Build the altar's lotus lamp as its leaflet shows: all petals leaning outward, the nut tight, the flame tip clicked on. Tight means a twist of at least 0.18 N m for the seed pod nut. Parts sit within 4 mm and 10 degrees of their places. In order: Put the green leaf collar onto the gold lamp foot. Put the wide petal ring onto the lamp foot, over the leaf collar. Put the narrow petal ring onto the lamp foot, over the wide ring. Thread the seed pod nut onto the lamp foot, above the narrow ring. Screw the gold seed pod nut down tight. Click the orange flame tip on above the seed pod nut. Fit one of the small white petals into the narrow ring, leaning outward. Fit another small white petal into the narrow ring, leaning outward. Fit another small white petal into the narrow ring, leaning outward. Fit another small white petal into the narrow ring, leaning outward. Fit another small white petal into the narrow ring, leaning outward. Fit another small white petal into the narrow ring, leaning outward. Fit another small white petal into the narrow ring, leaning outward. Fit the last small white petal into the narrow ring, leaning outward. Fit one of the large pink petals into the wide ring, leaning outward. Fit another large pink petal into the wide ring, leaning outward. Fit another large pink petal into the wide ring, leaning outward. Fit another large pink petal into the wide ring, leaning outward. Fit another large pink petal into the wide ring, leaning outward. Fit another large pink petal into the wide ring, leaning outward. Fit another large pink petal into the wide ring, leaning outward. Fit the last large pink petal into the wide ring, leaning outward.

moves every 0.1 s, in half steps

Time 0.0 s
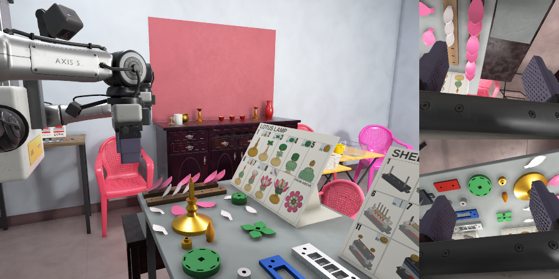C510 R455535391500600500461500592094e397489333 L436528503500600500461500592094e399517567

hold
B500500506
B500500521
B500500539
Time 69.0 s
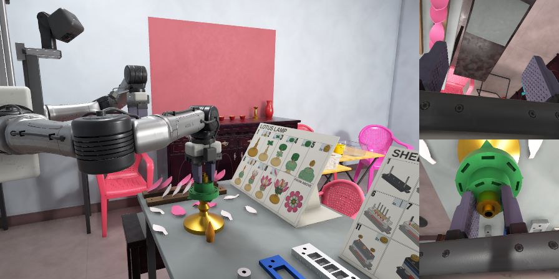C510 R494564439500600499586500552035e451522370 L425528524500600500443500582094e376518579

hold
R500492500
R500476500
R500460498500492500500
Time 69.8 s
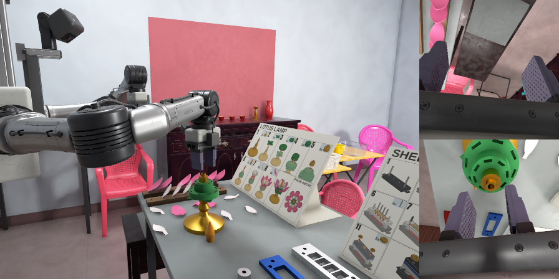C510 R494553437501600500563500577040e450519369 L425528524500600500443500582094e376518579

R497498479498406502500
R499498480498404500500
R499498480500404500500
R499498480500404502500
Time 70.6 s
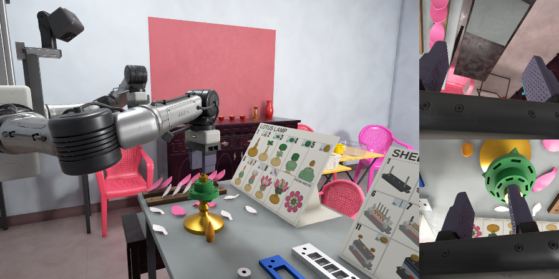C510 R494554427500600500431500572045e446520363 L425528524500600500443500582094e376518579

R514564464500404500500
R516586458500404500500
R519594456500404500500
R516584460500416500500
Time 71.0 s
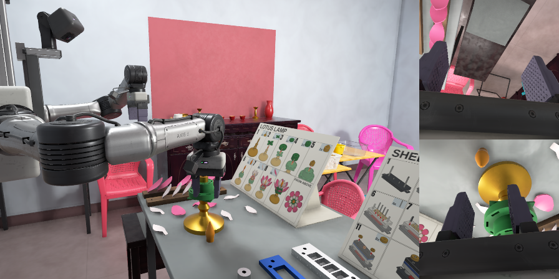C510 R497571419500600500400500509045e442524358 L425528524500600500443500582094e376518579

R512562472500438500500
R507536483498464500500
R503514492498486500500
hold
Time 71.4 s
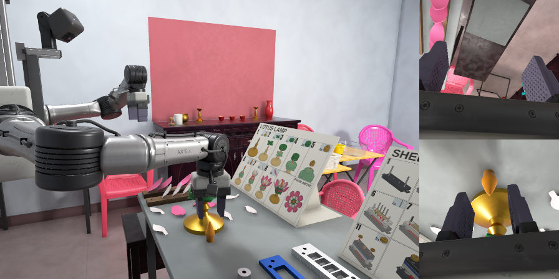C510 R499580415500600499403499478045e442526358 L425528524500600500443500582094e376518579

hold
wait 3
R498500502
hold
hold
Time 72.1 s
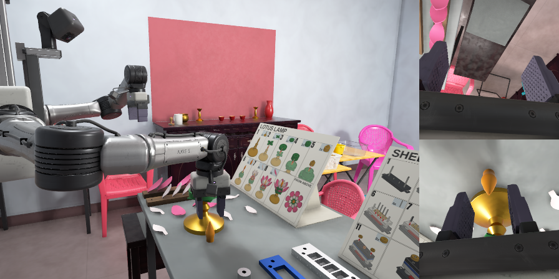C510 R499580415500600499402500478045e442526358 L425528524500600500443500582094e376518579

hold
R502506498508500501500
R502514498516500502500
R501522496523500506500
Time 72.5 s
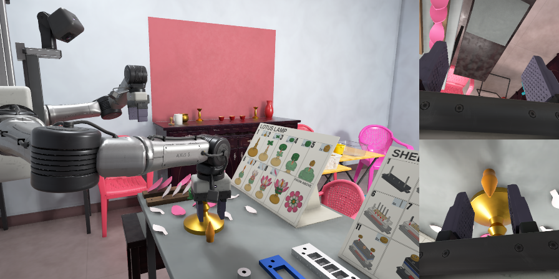C510 R499582415498600507403500478045e441526357 L425528524500600500443500582094e376518579

R502530498527500506500
R502538500521500505500
R499546506514500502500
R499550510508500501500
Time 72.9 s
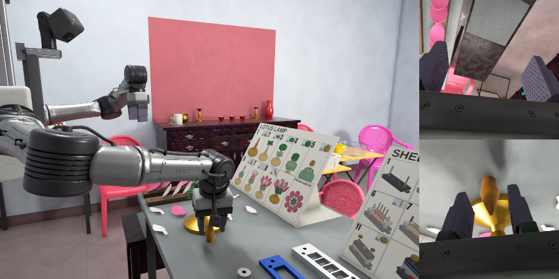C510 R499591415495598521403500478045e439527355 L425528524500600500443500582094e376518579

R498548512
R499534508
R499520504
R500508502
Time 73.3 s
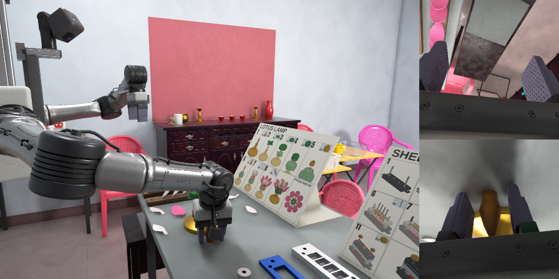C510 R499598417495597522403500478045e441529357 L425528524500600500443500582094e376518579

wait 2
R500500500
R500500500500500500460
R500500500500500500460
R500500500500500500460
